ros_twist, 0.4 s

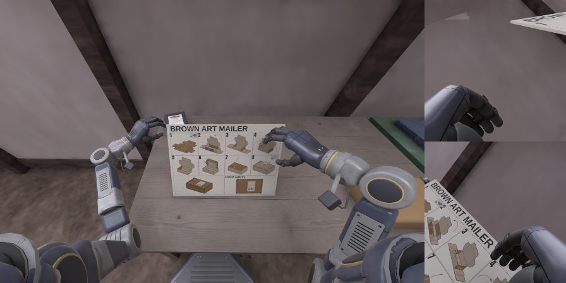R 402 -189 256, 47 32 -82, 67 47 57, 58, tips 15 10 125, 21 83 126, 4 84 126, -12 84 122, -27 86 109. L 601 226 155, 63 -60 -50, -36 34 -87, 30, tips 15 -24 124, 21 -69 125, 4 -69 125, -12 -70 122, -28 -72 109. Base. Head 0 48. Camera 112 0 625, 67 0 -74, 0 -100 0

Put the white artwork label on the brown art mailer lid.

right_twist: {linear: {x: 0.000, y: 0.000, z: 0.000}, angular: {x: 0.00, y: 0.00, z: 0.00}}
right_gripper: {position: 0.059}
right_thumb: {thumb_x: 0.000, thumb_y: 0.000, thumb_z: 0.000}
right_index: {index_x: 0.000, index_y: 0.000, index_z: 0.000}
right_middle: {middle_x: 0.000, middle_y: 0.000, middle_z: 0.000}
right_ring: {ring_x: 0.000, ring_y: 0.000, ring_z: 0.000}
right_little: {little_x: 0.000, little_y: 0.000, little_z: 0.000}
left_twist: {linear: {x: 0.095, y: -0.016, z: -0.100}, angular: {x: 0.00, y: 0.00, z: 0.00}}
left_gripper: {position: 0.030}
left_thumb: {thumb_x: 0.000, thumb_y: 0.000, thumb_z: 0.000}
left_index: {index_x: 0.000, index_y: 0.000, index_z: 0.000}
left_middle: {middle_x: 0.000, middle_y: 0.000, middle_z: 0.000}
left_ring: {ring_x: 0.000, ring_y: 0.000, ring_z: 0.000}
left_little: {little_x: 0.000, little_y: 0.000, little_z: 0.000}
cmd_vel: {linear: {x: 0.000, y: 0.000}, angular: {z: 0.000}}
head: {pan: 0.00, tilt: 0.00}
